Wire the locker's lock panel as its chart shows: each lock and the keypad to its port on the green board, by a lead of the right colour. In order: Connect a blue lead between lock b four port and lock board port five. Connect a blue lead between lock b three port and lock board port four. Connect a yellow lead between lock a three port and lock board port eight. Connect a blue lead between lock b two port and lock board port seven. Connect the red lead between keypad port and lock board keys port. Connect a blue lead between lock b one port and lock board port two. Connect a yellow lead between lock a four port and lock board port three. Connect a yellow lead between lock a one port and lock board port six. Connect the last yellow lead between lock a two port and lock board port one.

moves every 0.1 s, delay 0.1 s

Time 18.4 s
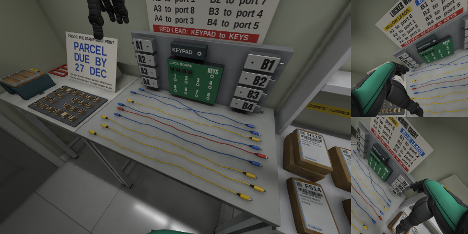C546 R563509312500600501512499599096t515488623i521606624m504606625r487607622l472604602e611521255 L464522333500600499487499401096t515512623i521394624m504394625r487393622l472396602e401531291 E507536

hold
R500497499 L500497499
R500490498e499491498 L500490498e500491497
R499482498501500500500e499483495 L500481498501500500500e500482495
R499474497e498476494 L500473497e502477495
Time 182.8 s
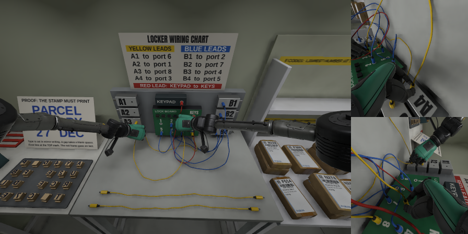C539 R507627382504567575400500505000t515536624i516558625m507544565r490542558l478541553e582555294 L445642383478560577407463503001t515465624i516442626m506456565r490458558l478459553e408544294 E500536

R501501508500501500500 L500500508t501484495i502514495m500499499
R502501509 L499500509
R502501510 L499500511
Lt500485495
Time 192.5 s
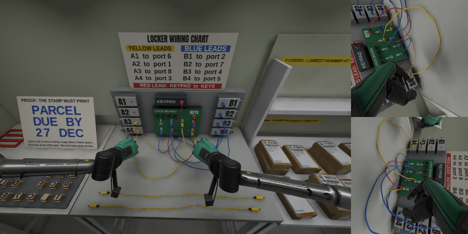C539 R532623337546565561422498562012t515528624i515566626m507543574r490540566l478539560e607573263 L439628343441556558422479441012t515472624i515434626m507457574r490460566l479461560e383551271 E500536

R538507476500520499500 L488502472504481497500
R538507476500520499500 L489502472504481497500e501508499
R537507476500521500500 L489501472504482496500e501507499
R538507476500521500500 L489501473504482496500
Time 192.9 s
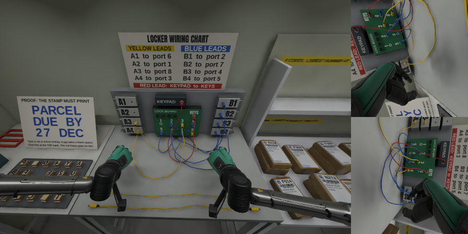C539 R548625326561564546442497581012t515528624i515566626m507543574r490540566l478539560e611574256 L434629331431557544439487422012t515472624i515434626m507457574r490460566l479461560e382555269 E500536

R538507476500520499500e507495489 L488502472504481497500
R538506476500520499500e507493490 L488502473504481497500
R538507477500520499500 L489503474504482497500
R537510477500521500500 L490508478504482496500
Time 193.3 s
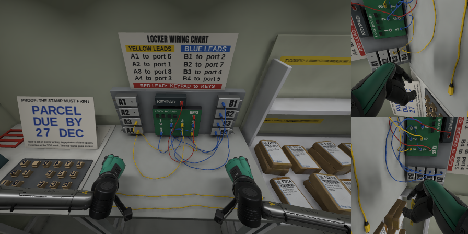C539 R564627316571564529466495594012t515528624i515566626m507543574r490540566l478539560e615571251 L429630319425559529460495408012t515472624i515434626m507457574r490460566l479461560e382558268 E500536

R535512480500521500500 L492512483504481496500
R527521485500520500500 L495519490504481496500
R518530491500518499500 L497524495504483497500
R508535496500511499500 L499529499502488498500
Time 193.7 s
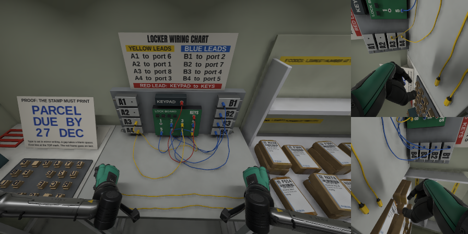C539 R578632307576564508494495600012t515528624i515566626m507543574r490540566l478539560e616571247 L426634312423562513485503401012t515472624i515434626m507457574r490460566l479461560e385564269 E500536

R503535498 L499529500501493499500e513515507
R500527499 L500523500e509510505
R499517499 L500515499e505506502
R499508500 L500508499e502503501
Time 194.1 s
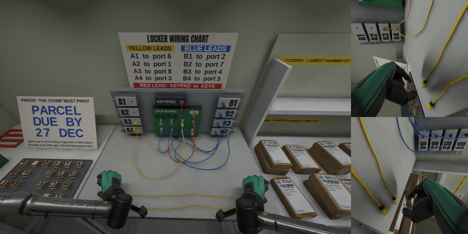C539 R580645305577563501504495600012t515528624i515566626m507543574r490540566l478539560e612578248 L425645311423563505497505400012t515472624i515434626m507457574r490460566l479461560e390570271 E500536

hold
hold
hold
R501502500 L501502500
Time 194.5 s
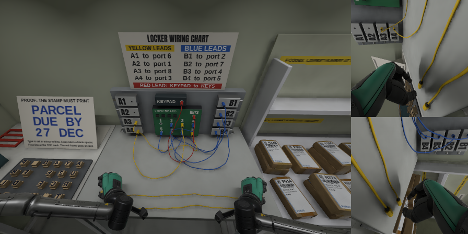C539 R580647305577563501503495600012t515528624i515566626m507543574r490540566l478539560e611579248 L425647311423563505497505400012t515472624i515434626m507457574r490460566l479461560e391571271 E500536

R501506501 L501506500
R500512501500501501500 L501512500500501500500
R500516501 L501515500
R500514500 L501514500
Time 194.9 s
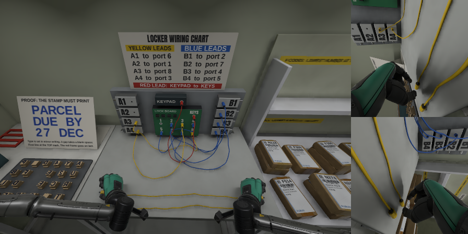C539 R580650306577564500504495600012t515528624i515566626m507543574r490540566l478539560e611580248 L425651311423563506496505400012t515472624i515434626m507457574r490460566l479461560e391572272 E500536

R500509500 L500510500
R500504500500500500500
L500502500500500499500
hold
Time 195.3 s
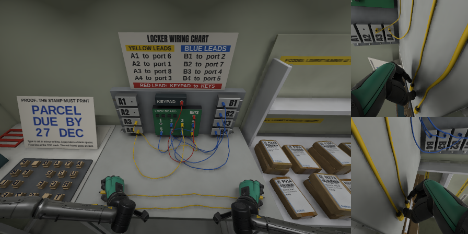C539 R580654306577564500505495600012t513528624i515566626m507543574r490540566l478539560e609582249 L426654311423563506496505400011t513472624i515434626m507457574r490460566l479461560e393574272 E500536

Rt503500501 Lt503501500
hold
Rt503505500i501494500 Lt503495500i500506500
Rt503506500
Rt502506500i500494500 Li500507499
Rt502506500i500494500 Lt502495500i501507500
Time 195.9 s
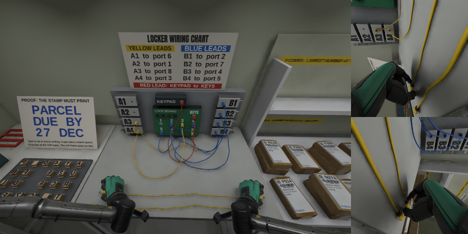C539 R580654306577564500505495600008t513530625i515562626m507543574r490540566l478539560e609582249 L426654311423564506496505400008t513470624i515438626m507457574r490460566l479461560e393574272 E500536

Rt502506500i501493500 Lt502495500i501506500
Rt502506500i501493500 Lt502495500i501506500
Rt502503499i501495498 Lt502498500
Rt502505498i501493497m500500498r500500498l501500498 L499501499t502495498i501507497m500500498r500500499l500500499
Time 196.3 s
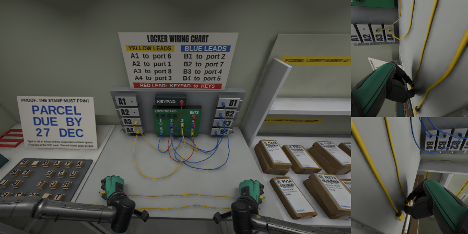C539 R580653306577564500504494600002t513534625i515559627m507544574r490540566l478539560e609582249 L426654311423564506496505400003t513467625i516442627m507457574r490460566l479461560e393574272 E500536

Rm500500497r500500497l501500497 Lm500500497r500500497l501500497
Rt502507498i501492498m500500497 Lt502493499i501509498m500500497
Rm500500497r500500497l500500498 Lt502493499m500500497r500500497
R500500499 L500500500m500500497r500499498l500499498
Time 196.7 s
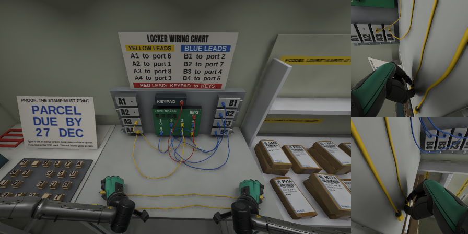C539 R580653306577564500504494600002t513534624i516558626m507544572r490540563l479539557e609582249 L426654311423564506496506400002t513467624i516443626m507457571r490460563l479461557e393574272 E500536

R500497499e501496503 L500497500
R499492500m500500498r500501499l500501499 L501493500
R496483501499498499500 L502486500500502500500
R493478500499495499500 L504480500500505500500
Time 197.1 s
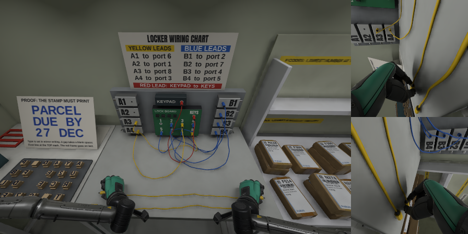C539 R580653305577564500504495600002t514534625i516558626m507544570r490540562l479539556e610581249 L426653311423564506496505400002t514467625i516444627m507457569r490459561l479460555e392574272 E500536

R486476502498491498500 L506475500500509501500
R480478504497487497500 L509472501500514501500e489482498
R472485509497484496500 L509471505500516501500e487479497
R468492512497483496500 L508471509500517501500e486478494
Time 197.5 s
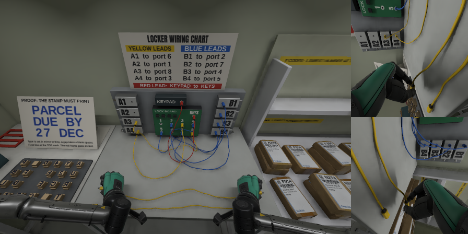C539 R574643307578562507493498600002t514534625i516558626m507544568r490541561l478540555e611578250 L428644311424563515484505401002t514467625i516444627m507457569r490459561l479460555e389569271 E500536

R464497515496483496500 L507472512500517501500e485479491
R464498516496483496500 L507472514500517501500
R464500516496482496500 L506472515500516501500
R464500516497482497500 L506472516500516500500
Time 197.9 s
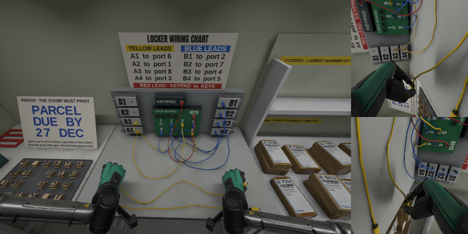C539 R561641313578558523469504595002t514534625i516558626m507544568r490541561l478540555e607581255 L432632316429562533461505408002t514467625i516444627m507457569r490459561l479460555e383560268 E500536

R464500516497483497500e487504516 L505472516500517500500t500493498r500500499
R464499516497483497500e486502517 L505472517500517501500
R464499516497483497500e487501517 L505472517500517501500
R464500516496483497500 L506472517500517501500
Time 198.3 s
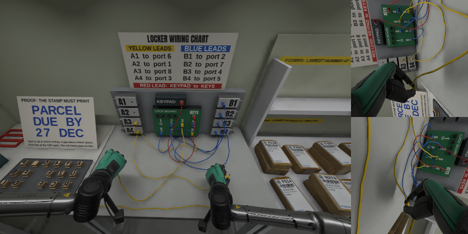C539 R546641321574556538448510585002t514534625i516558626m507544568r490541561l478540555e601583261 L435621324438562548441504419002t514467625i516444627m507457569r490459561l479460555e377552260 E500536

R465500517496483496500 L505472516500517500500
R465499516497482496500 L505471517500517500500
R465499516497482497500t500507499i501492498 L505472516500517500500
R465499516496483497500 L505472516500517500500
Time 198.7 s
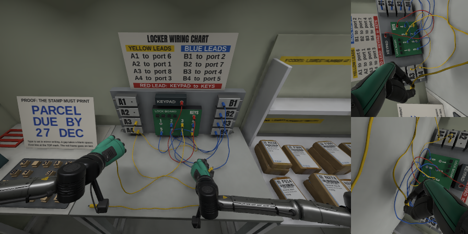C539 R533641327567554551432517572002t514534625i516558626m507544568r490541561l478540555e596584268 L437611330449562560426503433002t513467625i516444627m507457569r490459561l479460555e372546251 E500536

R465499517496483497500 L504473517500517501500
R465499517496483497500e485494518 L504473518500517501500
R466499518497483497500e485492519 L505475518499516500500
R467499519497483497500 L505478520499516500500
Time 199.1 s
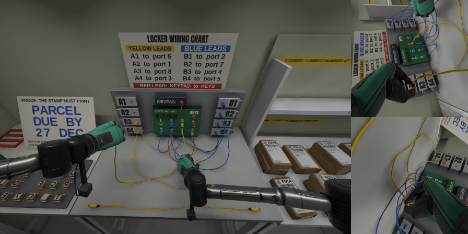C539 R516641335555554564417525550002t513534625i516557627m507544568r490541561l478540555e589583275 L440599338465561571411501455002t513467625i516444627m507457569r490459561l479460555e370543245 E500536

R470501522496483497500 L504485524500517500500
R474501525496483497500 L503491526500517501500
R480501526497484497500 L502496526500515500500e505488518
R485501525497486498500e494491508 L502499524500513500500e507485520
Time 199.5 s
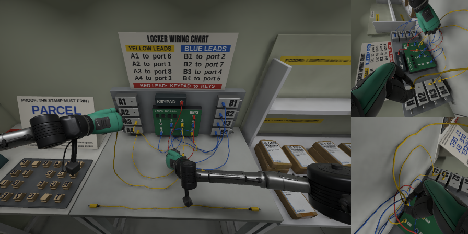C539 R505641343543555572410531531002t513534625i516557627m507544568r490541561l478540555e583580282 L442592346480562576403501474002t513467625i516444627m507457569r490459561l479460555e371540248 E500536

R488501524497488498500e491488512 L501501522500512500500e508485520
R490503522497490498500e489489514 L501503521500510501500e508491520
R490500523498491499500t502509498i501492498e488488513 L501501521501509501500e507499518
R490502522498492499500e487490510 L501502521500509501500
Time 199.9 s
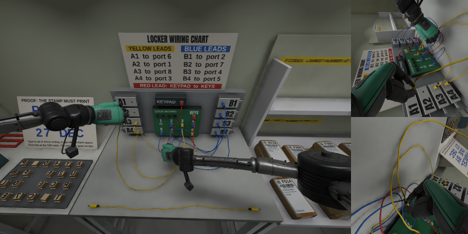C539 R497642355530556577407536510002t513534625i516557627m507544568r490541561l478540555e578575287 L444592357495562578400500494002t513467625i516444627m507457569r490459561l479460555e374535256 E500536

R489501529499494499500e480491511 L502501526500507500500
R489501538e473493512 L504501534
R491501540i501490497e472494511 L503502536
R496501536e476494509 L502501532
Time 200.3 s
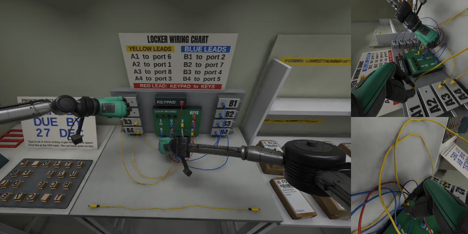C539 R493643367525557578407538502001t514535625i516557627m507544568r490541561l478540555e570572292 L445593368502562579400500503002t513467625i516444627m507457569r490459561l479460555e378538265 E500536

R499500525e483495505 L501499522
R500498516e489496503 L501498513
R500498507e495498501 L500499506
Re499500500
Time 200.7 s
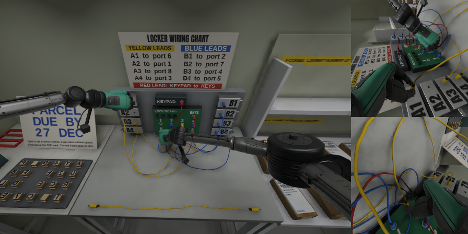C539 R492643377525558578407537502001t514534625i516557627m507544568r490541561l478540555e562570294 L445593378502562578400500503002t513467625i516444627m507457569r490459561l479460555e382540271 E500536

hold
hold
hold
hold
R500500501499501501500 L500500501498500500500
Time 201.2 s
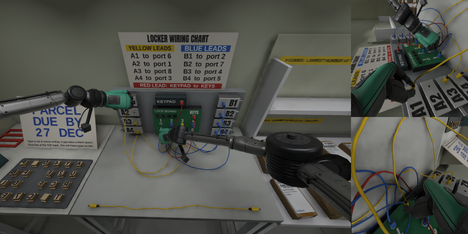C539 R492643378525557578407537502001t514534625i516557627m507544568r490541561l478540555e562570294 L445593379502562579400500503002t513467625i516444627m507457569r490459561l479460555e383541272 E500536

R500500503498501501500 L501500502496500500500
R499500504497501500500 L501499503495501500500
R499500504497501500500 L501499504495501500500
R499500504 L500500504
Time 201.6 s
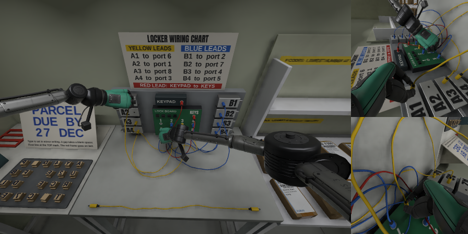C539 R491643379525559577407537502001t514534625i516557627m507544568r490541561l478540555e560569295 L446593380503565576400500503002t513467625i516444627m507457569r490459561l479460555e384540273 E500536

R500500504 L500500505
R500499504 L500499504
R500499504 L500498504
L500499502
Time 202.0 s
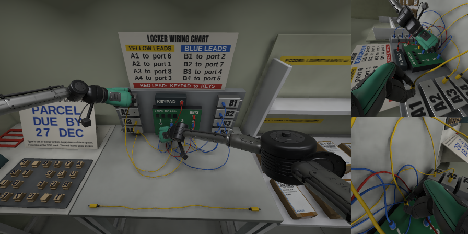C539 R491643381526561575407537502001t514534625i516557627m507544568r490541561l478540555e558569295 L446593381503567574400500504001t513467625i516444627m507457569r490459561l479460555e385540275 E500536

R501500502
hold
hold
Rt501513496i502487496 Lt501491498i501509497m500499499l500500499
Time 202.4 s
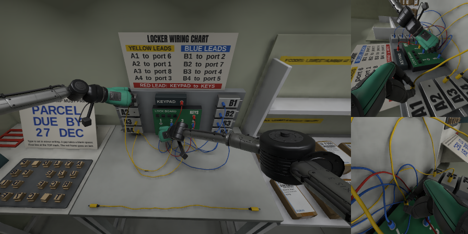C539 R491643381525561575407537502001t515534626i516557627m507544568r490541561l478540555e558569295 L446593382503567574400500504001t513467625i516444627m507457569r490459561l479460555e386540276 E500536

Rt502519494i504481493m500500499r500500498l500501498 Lt502490497i502510496m500499498r500499498
R501500503t502521493i504479492m500500497r500501497 L500501502m500500497l500499498
R501500504l501501498 L500501504t502489497m500500497
R501500505t502521492m500500497r500501498l500501498 L501501505t501490497r499499498l500499498
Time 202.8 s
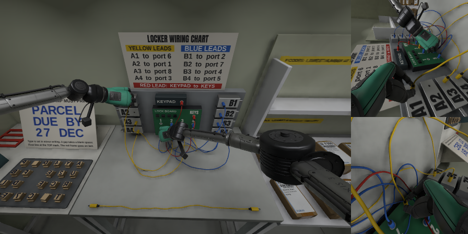C539 R491643381526560575407537502000t515535625i519556627m507544568r490541560l478541554e558569295 L446593382503567574400500504002t514467625i516444626m507456567r490459560l478460554e386541276 E500536

R501501506m500501498r500501498l500501498 L500500506t500488496i501512496m500499498
R501501507 L500500507t500486496i502513496r500499498l500500498
R501501508 L499500509t500485495i502515495
R502501509 L499501510t500484495i503517494m500500499l500500499
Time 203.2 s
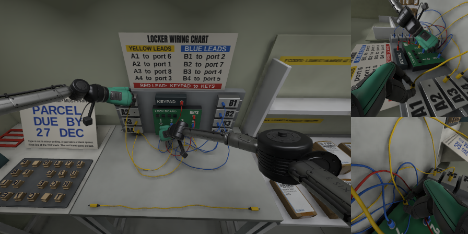C539 R491643383526560575407537502000t515535625i520556627m507544564r490543557l478542552e556569296 L446593383503567574400501504001t515466624i516444626m507455564r490458557l478459552e387541277 E500536

R502501510 L499501511t500482494i503519493
R503501510 L499502511i503519492r499499499
hold
R502502505 L499502505
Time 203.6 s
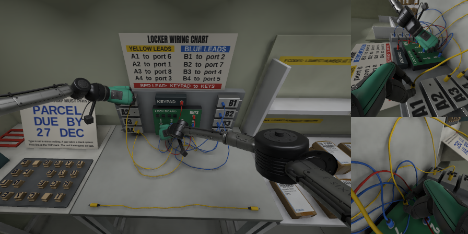C539 R491643385526561575407537502000t516535625i520556627m507545564r490543556l478542551e555569297 L446593385503567574400500504001t515466624i516445626m507455563r490457557l478459551e388542279 E500536

R502502503 L499502503
R502502500 L499502501
R502502498 L499502499
R502502497 L500502497
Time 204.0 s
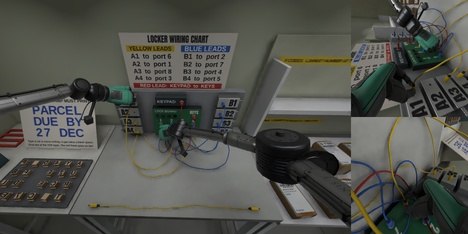C539 R491643384525560575407537502000t516535625i520556627m507545564r490543556l478542551e556569296 L446593385503567574400501504001t514466624i516445626m507455563r489457556l478459551e387542278 E500536

hold
hold
L500500499
hold
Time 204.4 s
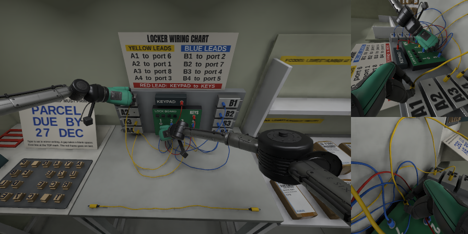C539 R492643383526560576407537502000t514536625i519556627m507545564r490543556l478542551e557569295 L446594383503567574400500504001t513466624i516445626m507455563r489457556l478459551e386541277 E500536

Rt503520493i500479491m500500499r499500499l500500499 Li503518493
R500500498t503517494i500481492m499500500r499500500l500499500 Lt501492498i501509497
Rt502506497i498492496m500499504r500500503l501498503 Lt500501500i500499500
Rt502496499i496505498m500500506r501496506l501498506
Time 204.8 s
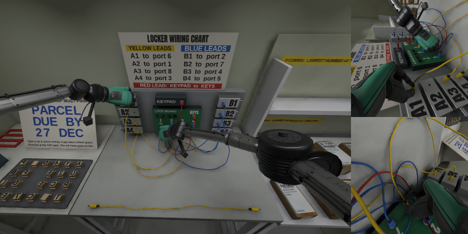C539 R492643383526560576407537502000t514536625i520556627m506545563r490543556l478542551e557569295 L446594383503567574400500504001t513466624i516444626m507455563r489457556l478459551e387541277 E500536

R500500499500500500500t502493500i497509499m500498508r500498505l501498507 Lt500502500i500499500
Rt503492500i498510499m500500507r500499504 Lt501502500i500498500
Rt501494500i498507500m500500502r500499504 Lt501503500i500497500
Rt500498500m500500502r500500505l500500502 Lt501505500i499492499m500499503r500500503l500500502
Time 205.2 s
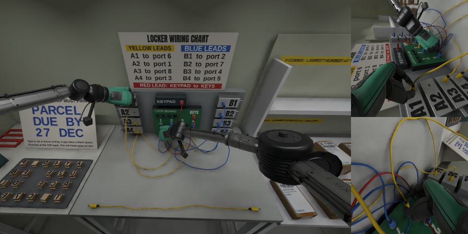C539 R492644382526560576407537502007t515531624i516562625m506543571r490540561l479539557e557569295 L446594383503567574400500504005t512468625i516442626m507455563r489457556l478459551e386541277 E500536

Ri499502500r500500505 Lt501503500i499494499m500500505r500502506l500501504
Rm500500502r499500506 Lt501500500m500503506r501504505l501502506
Lt502498500m499502506r500502505
R499498497 L500498497m499499504r500500502l500500503
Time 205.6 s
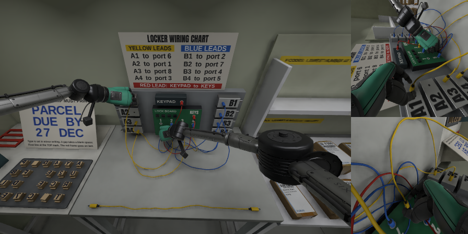C539 R492643382526560576407537502013t515527624i515567625m506543574r490540567l478539560e557569295 L446594383503567574400500504012t514472625i515436625m507456568r490459561l478460555e386541277 E500536

R499497492r500500501 L500497493m500499504r500500502l500500502
R498492483i500499500r500501500 L500494484r500500502
R498487473r500501498e521494500 L500490474m500500502r500500502l501500501e486488482
R497481463500501500500r500501497 L500487464500498500500m500500501r500500502l501500501
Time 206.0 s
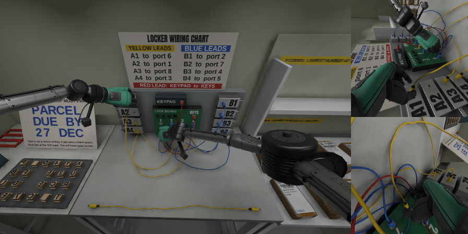C539 R491642379526560576407537502013t515527624i515567625m507544574r490540570l478539560e560569295 L446593380503567574400500504010t515471625i515435625m507456573r490460564l478460558e385540274 E500536

R499476456500504500500 L500487458500494500500
R501478458501508501500 L500492460500490500500
R504483466502510502500r500499499 L501495467500489500500
R505488473502511502500 L502499474500489500500
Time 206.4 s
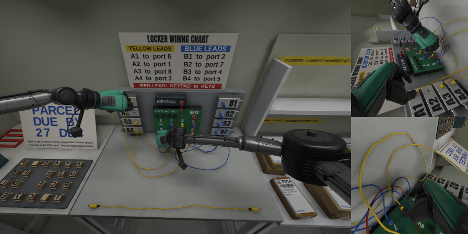C539 R491633364529560575407536507013t515527624i515566625m507544574r490541567l478539560e571567294 L445588365497567575400500496010t515471625i515435625m507456574r490460566l479460559e377533263 E500536

R508490476503513502500 L501502476500488500500
R517493474503515503500 L497507474500486499500
R526496471504517503500 L493512471500483499500
R534499469504518503500e522509486 L490517470501481500500
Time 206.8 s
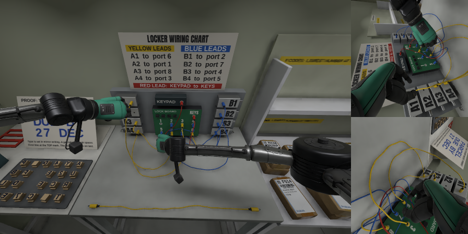C539 R495629353539558571408532525013t515527624i515566625m507544574r490540567l478539560e576571290 L444589354485566573402500479010t515471625i515435625m507456574r490460566l479460559e374534255 E500536

R538501469504519503500e522508485 L490520471502480500500
R541502470504520504500e522508483 L489523475501480500500
R541502470504520504500 L489523479501480500500
R541502470505520503500 L489524481501480500500
